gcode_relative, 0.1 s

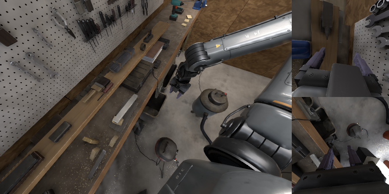R 307 -383 371, 0 0 -100, -100 -2 0, 45. L 457 758 474, 21 46 -86, 93 18 32, 94. Base. Camera 207 -43 900, 34 -32 -88, -68 -74 0

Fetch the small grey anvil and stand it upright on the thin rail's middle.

M100 (base) 2.3 11.2 0.7
